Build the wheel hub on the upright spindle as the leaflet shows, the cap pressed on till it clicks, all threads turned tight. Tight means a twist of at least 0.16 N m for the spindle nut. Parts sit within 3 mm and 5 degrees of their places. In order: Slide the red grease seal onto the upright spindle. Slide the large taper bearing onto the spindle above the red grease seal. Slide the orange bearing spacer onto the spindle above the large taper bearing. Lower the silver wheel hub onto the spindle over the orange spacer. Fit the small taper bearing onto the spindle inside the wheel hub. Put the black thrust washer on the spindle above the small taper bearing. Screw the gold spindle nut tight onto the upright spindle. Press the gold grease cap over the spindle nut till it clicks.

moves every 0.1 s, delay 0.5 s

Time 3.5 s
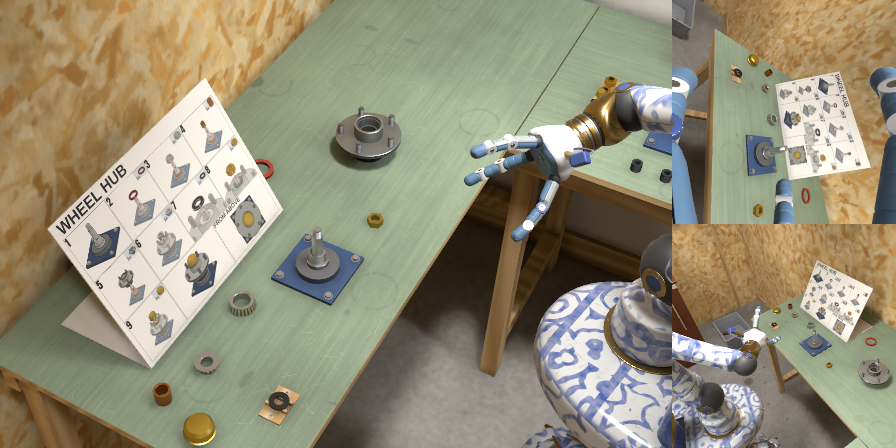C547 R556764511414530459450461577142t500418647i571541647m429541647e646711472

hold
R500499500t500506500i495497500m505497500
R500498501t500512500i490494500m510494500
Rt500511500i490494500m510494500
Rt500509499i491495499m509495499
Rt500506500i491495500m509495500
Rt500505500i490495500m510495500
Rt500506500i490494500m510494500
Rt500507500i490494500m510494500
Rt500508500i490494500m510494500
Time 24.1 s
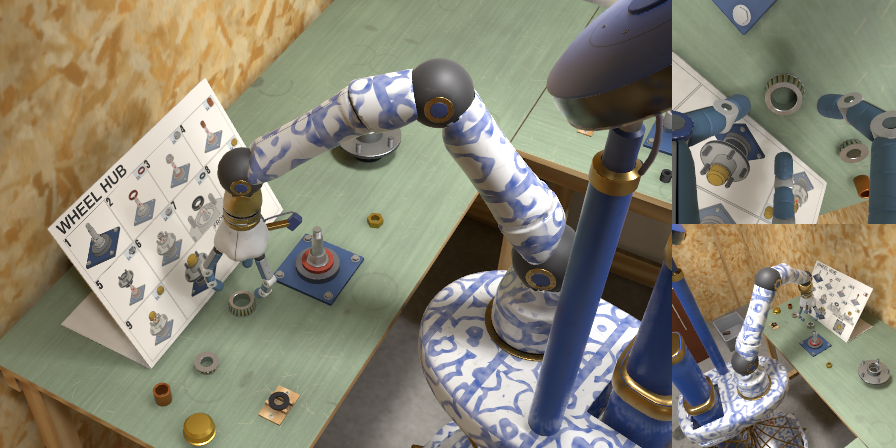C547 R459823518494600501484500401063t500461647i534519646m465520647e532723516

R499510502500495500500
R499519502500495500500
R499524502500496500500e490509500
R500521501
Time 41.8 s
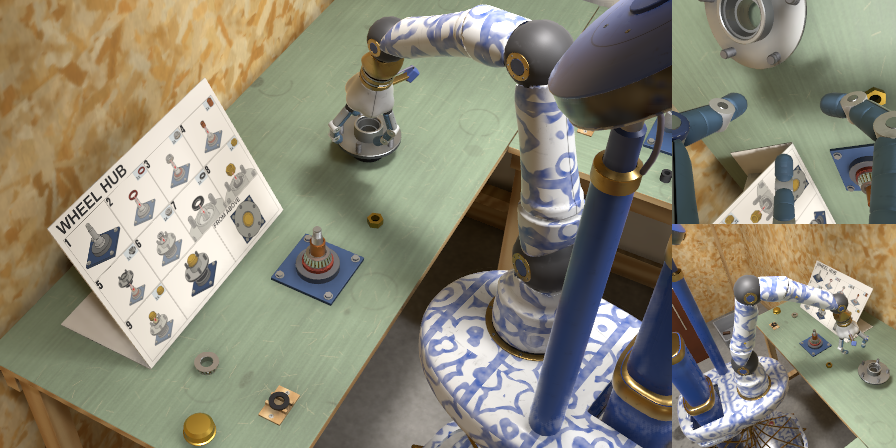C547 R510805594482596523506524403068t500458646i536521646m464521646e568709522

R503510511492501495500
R501503503
hold
hold
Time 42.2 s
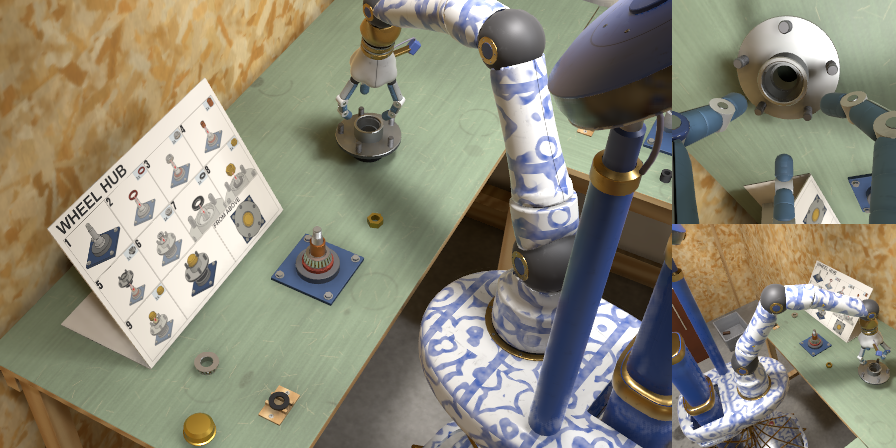C547 R515809615494599510506510401068t500458646i536521646m464521646e561718541

hold
R501506498
R501513497500501500500
R501521497
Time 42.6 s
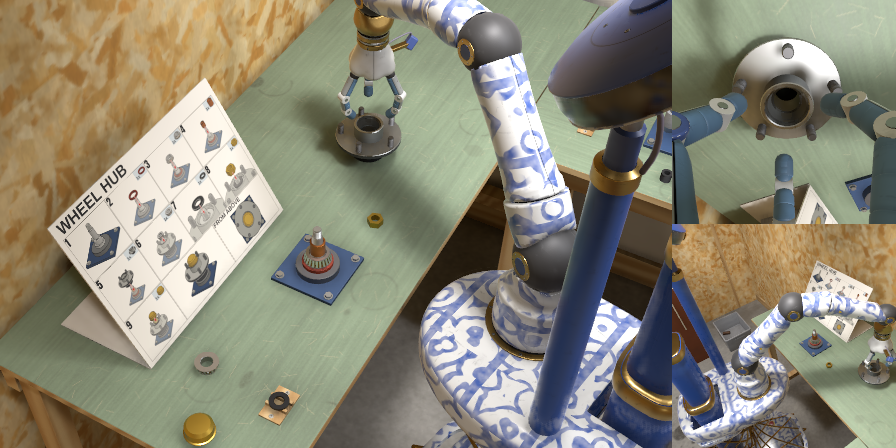C547 R516813619500600500505499400068t500458646i536521646m464521646e556727552

R500524499
R500520499
R500513500
hold
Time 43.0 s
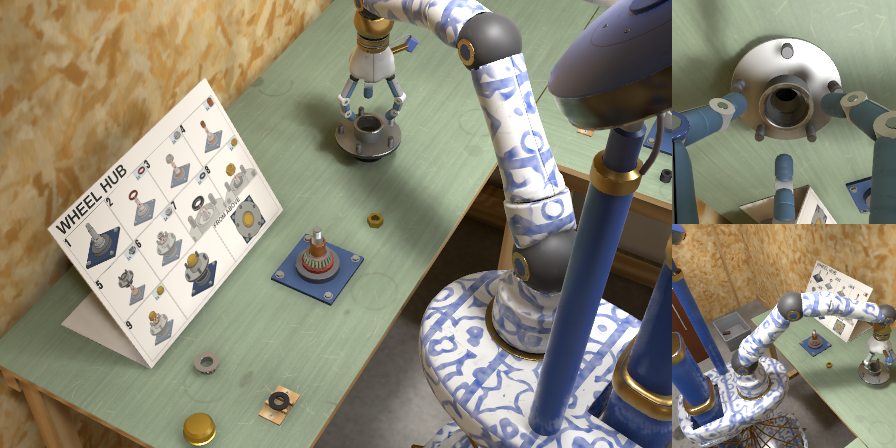C547 R516814618500600500505500400068t500458646i536521646m464521646e556727552

R500501500
Rt500502500i498499500m502499500
Rt500508500i493496500m507496500
Rt500511500i490494500m510494500
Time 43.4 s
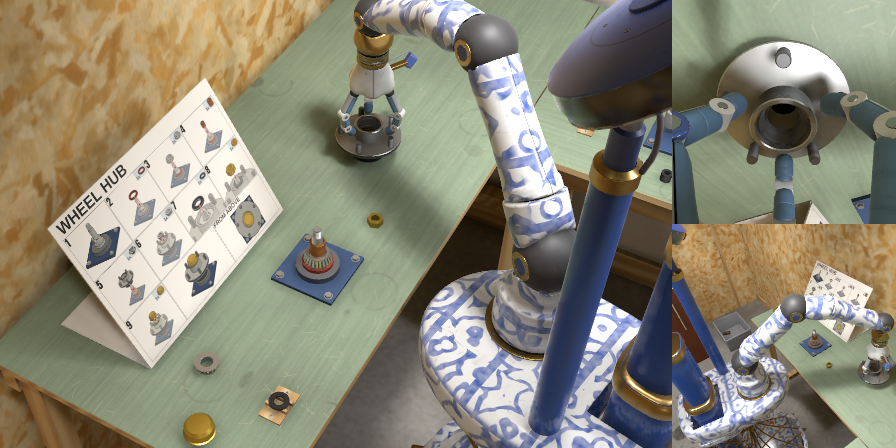C547 R516823617500600500504500400068t500458646i536521646m464521646e555729553

Rt500511500i490494500m510494500
Rt500507498i491495497m510494497
Rt500519492i477487489m525485488
Rt500530485i464479477m538478476
R501500500t500531485i464479477m538478476
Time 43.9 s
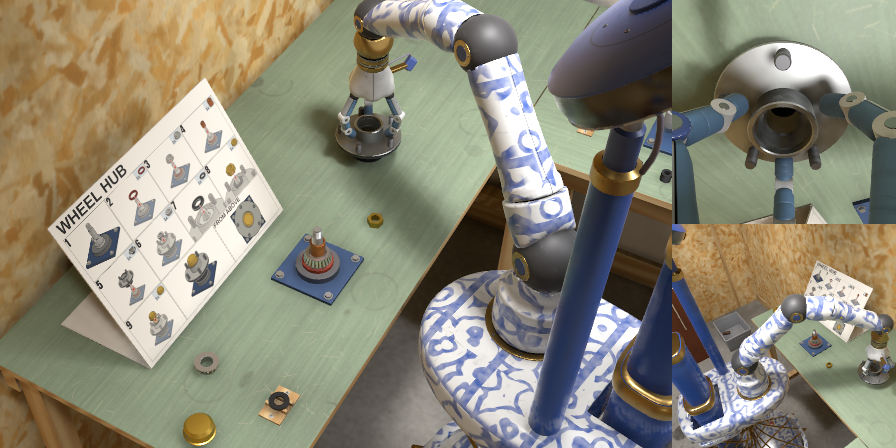C547 R516824617500600500504500400063t500460646i534520646m466520646e555729554

hold
Rt500530486
Ri465479478
hold
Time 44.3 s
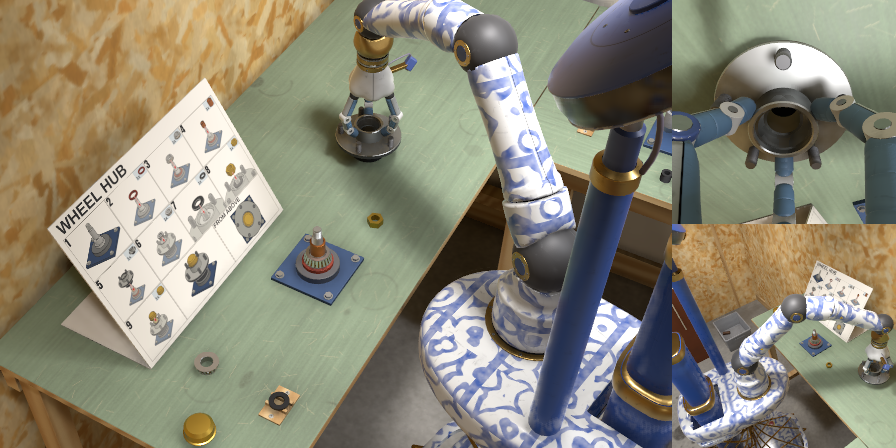C547 R516824617500600500504500400052t500466646i528516646m470517646e555729554

hold
R500489499500500500500
R499479497500501500500
R495466485501504500500
R491454469501506500500
R486456457500507501500
R485465452499507501500
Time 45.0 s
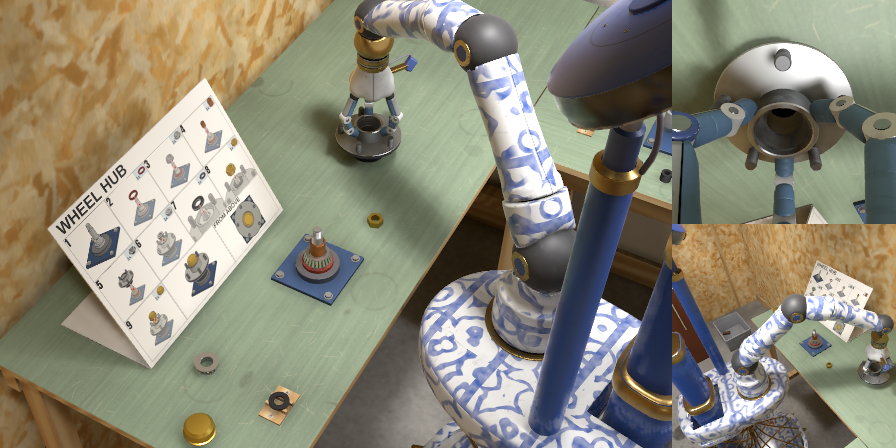C547 R516824617500600500504500400050t500467646i527516645m470517646e555729554

R485473450499507500500
R485474449499507500500
R484475449499507500500
R484476449499507500500
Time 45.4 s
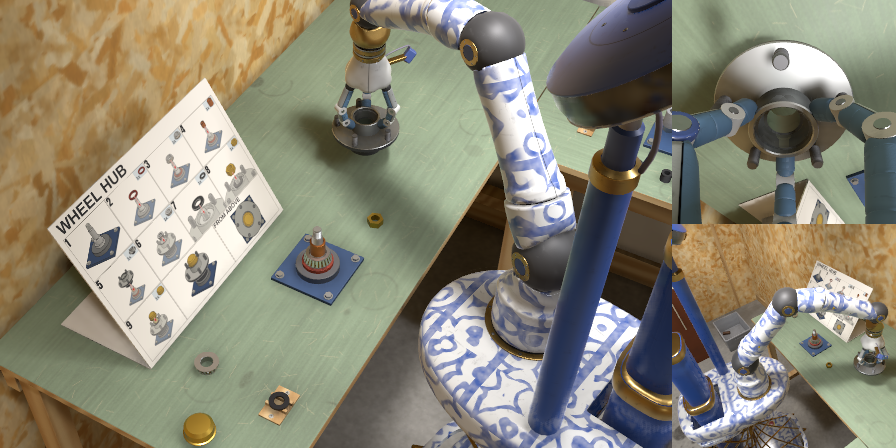C547 R513811609500600501497501400050t500467646i528515646m471518646e556723547

R484477449499507500500
R484477448499507500500
R483478448499507500500
R483479448499507500500
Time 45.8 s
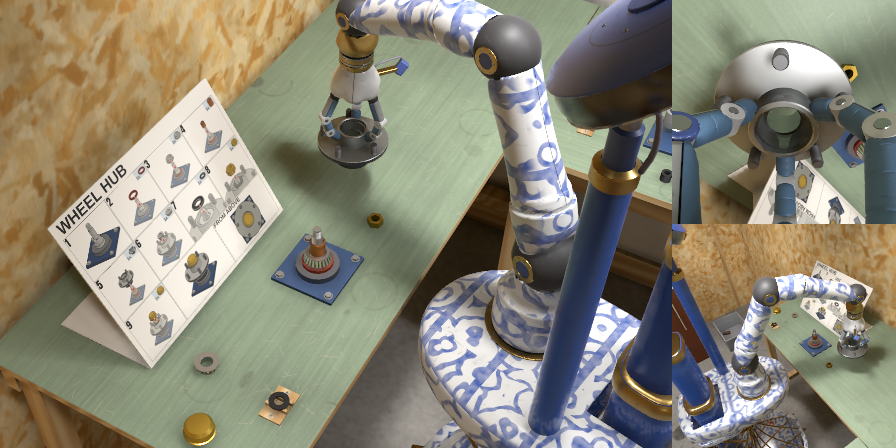C547 R507802588500600500487500401050t500467646i528515646m471518646e559714532

R484482447499507500500
R485487448499507500500
R488498459499507500500
R491507472499507500500
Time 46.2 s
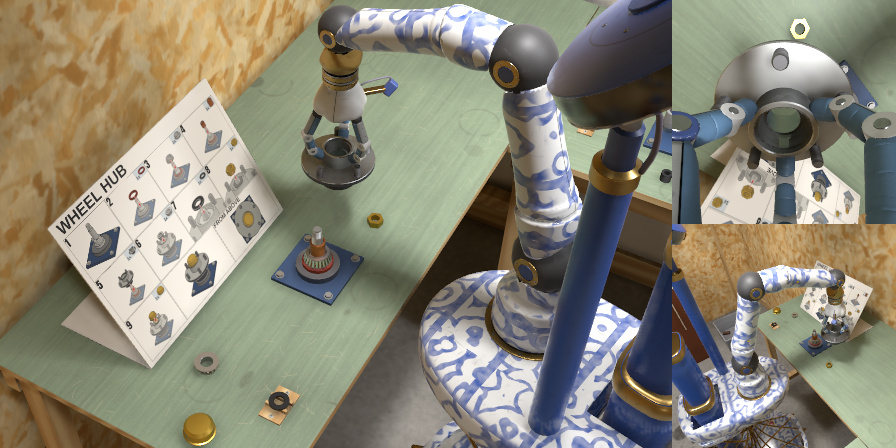C547 R500794566500600500476500403050t500467646i528515646m471518646e562710520

R496506486
R499499496
R501495500500500500500
hold
